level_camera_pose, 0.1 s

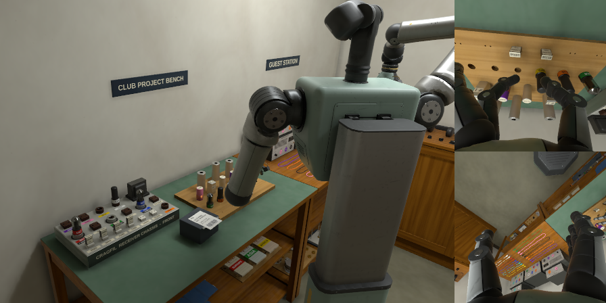R 654 344 1365, 0 100 0, -99 0 -14, 126, tips 0 -75 145, 23 74 147, 0 74 147, -23 74 147. L 111 729 1414, -19 97 17, -65 0 -76, 35, tips 0 27 144, 23 -102 129, 0 -26 147, -23 -103 129. Base. Camera 845, 1 38 92, 100 -4 0
R664586591500600500401500486126t500500500i500500500m500500500r500500500 L528682604481597517435500424035t500500500i500500500m500500500r500500500 B500500500

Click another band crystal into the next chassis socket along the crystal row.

L534688608481597518435501424035i500500501
